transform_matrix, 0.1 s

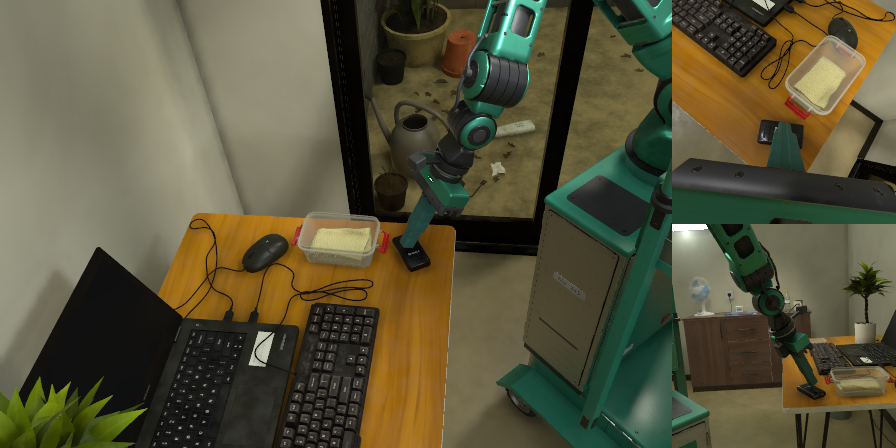R 439 488 42, 12 45 -89, 96 -26 0, 0. Camera -213 990 977, 61 -32 -73, -57 -81 -11
matrix: 0.233 0.965 0.122 0.439 0.856 -0.263 0.445 0.488 0.461 0.001 -0.887 0.042; gripper: 0.000

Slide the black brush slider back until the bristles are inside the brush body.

matrix: 0.233 0.965 0.121 0.435 0.856 -0.263 0.446 0.486 0.462 0.000 -0.887 0.052; gripper: 0.040
